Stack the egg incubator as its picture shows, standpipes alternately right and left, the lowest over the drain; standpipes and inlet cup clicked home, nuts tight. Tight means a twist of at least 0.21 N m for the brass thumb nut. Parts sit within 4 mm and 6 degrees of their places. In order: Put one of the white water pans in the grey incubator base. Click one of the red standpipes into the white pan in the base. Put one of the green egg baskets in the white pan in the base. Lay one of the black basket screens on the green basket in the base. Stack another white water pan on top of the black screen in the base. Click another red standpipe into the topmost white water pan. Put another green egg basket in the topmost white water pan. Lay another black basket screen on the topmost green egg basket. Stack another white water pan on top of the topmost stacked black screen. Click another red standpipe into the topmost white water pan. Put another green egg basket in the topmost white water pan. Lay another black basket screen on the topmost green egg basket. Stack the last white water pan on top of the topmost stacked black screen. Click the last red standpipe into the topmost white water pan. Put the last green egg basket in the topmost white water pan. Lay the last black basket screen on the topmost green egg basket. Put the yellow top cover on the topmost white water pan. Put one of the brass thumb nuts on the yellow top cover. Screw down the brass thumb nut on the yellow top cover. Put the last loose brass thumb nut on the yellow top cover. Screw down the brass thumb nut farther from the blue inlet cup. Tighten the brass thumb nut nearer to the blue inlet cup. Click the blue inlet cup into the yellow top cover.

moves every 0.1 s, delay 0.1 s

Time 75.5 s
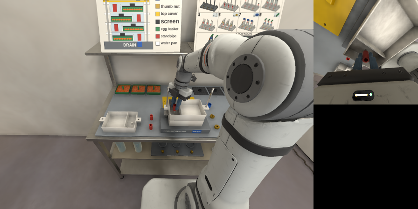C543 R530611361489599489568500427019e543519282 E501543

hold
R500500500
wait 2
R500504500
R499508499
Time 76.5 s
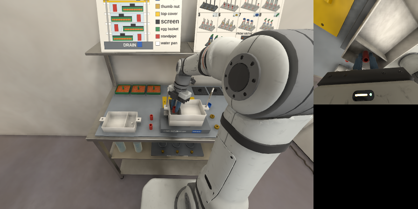C543 R530615361488599489568500427019e543519283 E501543

R500506500
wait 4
R500502500
R500498500
R500497500
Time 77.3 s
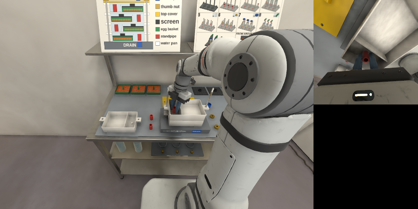C543 R530615361488599489568500426019e543519284 E501543

hold
R500498500
R500498500
hold
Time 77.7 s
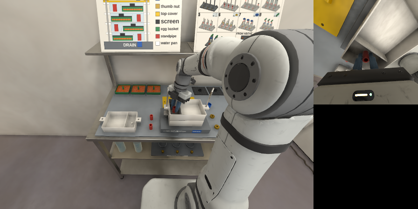C543 R530614361488599489568500427019e543519283 E501543

hold
hold
R500502500
R500503500
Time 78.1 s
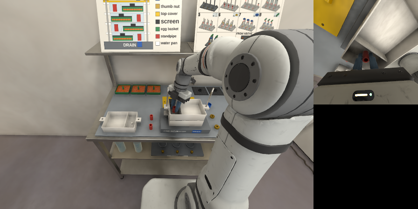C543 R530614361488599489568500426019e542519283 E501543

hold
hold
R500500500500501500515
R500500500500501500506
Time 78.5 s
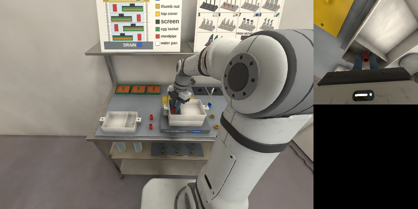C543 R530615361488599489568500426021e542519283 E501543

hold
hold
hold
hold
R500485500
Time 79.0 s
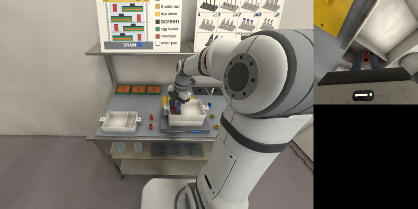C543 R530615361488599489567500426025e543519283 E501543

R500471501500499500500
R500465507502496498500
R498470515504493496505
R493476530507489494500
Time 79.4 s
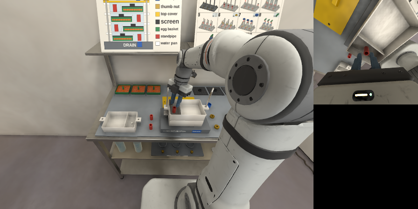C543 R529603364491599491571500429025e542519281 E501543

R489481543509487492503
R484492550511487491500
R480504551512488491500
R478515548513488491500
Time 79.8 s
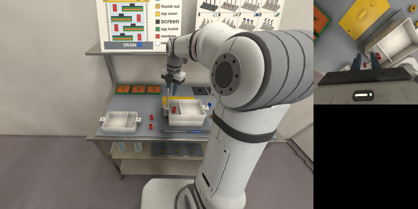C543 R524598383504600505582500443028e539521291 E501543

R477521546514488491500
R476525544515488492500
R475527543515488493500
R476528544515487494505
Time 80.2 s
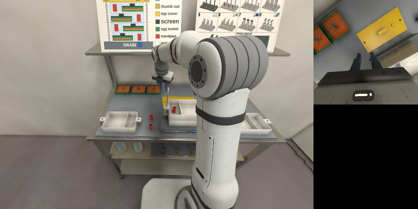C543 R514608401513596525590499457028e532526301 E501543

R477528546514487495500
R480526548513486497500
R481524550511484498497
R484522551509483499500
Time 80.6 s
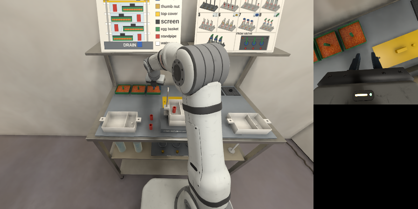C543 R505618420511590543597500476033e527532313 E501543

R486521549507483499500
R490520540504486500500
R493517527502489501500
R497511515501494501500
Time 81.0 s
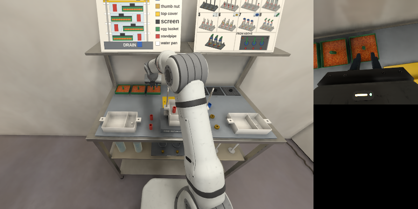C543 R500626436502587549600500496030e524541325 E501543

R499505506501497500500
hold
R500500500
hold
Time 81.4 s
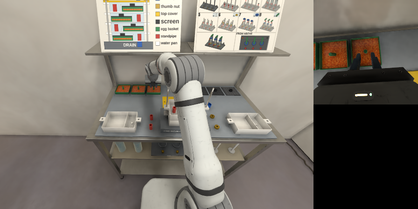C543 R500627438501587550600500499030e524542327 E501543

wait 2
R500506505
R500513510500499500500
R501518512
R501516510
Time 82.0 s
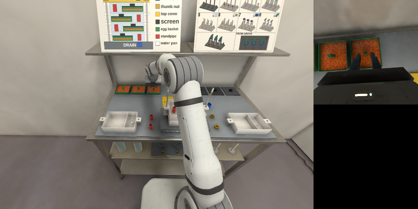C543 R500630440501587550600500499030e524544329 E501543

R500510506
R499506503
R500502501
R500501500
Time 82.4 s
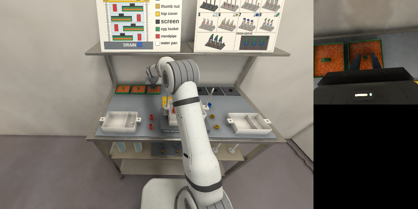C543 R500635443501587550600500500030e523548332 E501543

R500500500500500500470
hold
hold
R500500500
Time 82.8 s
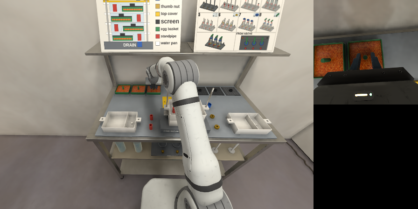C543 R500635443501587550600500500022e523548332 E501543

hold
hold
hold
hold
R501491499
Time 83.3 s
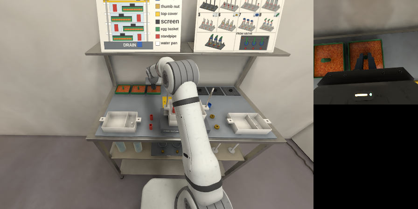C543 R500635443501587550600500500012e523548332 E501543

R502482498501500500500
R507475491503500500500
R513475483504500500500
R518477478504500500500
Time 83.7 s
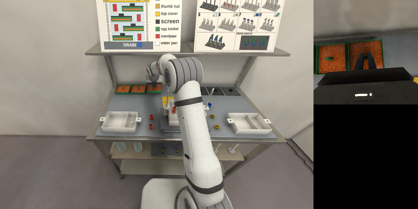C543 R503627440500585553600500500012e526542327 E501543

R518479478504500500500
R512487486
R505495494
hold
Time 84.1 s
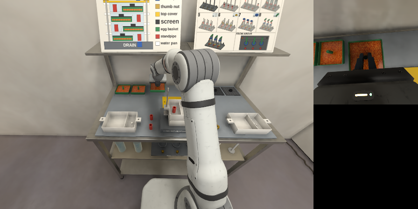C543 R507621434500583556600500500012e529536319 E501543

hold
R511489487501500500500
R522480473502500500500
R530472463
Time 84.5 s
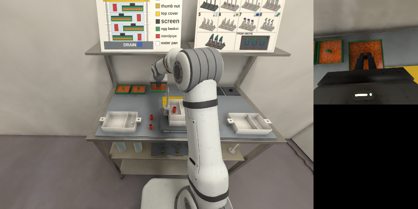C543 R512618429500582557600500500012e531532313 E501543

R532473462501500500500
R533475463
R535475462499500500500
R533474461498500500500
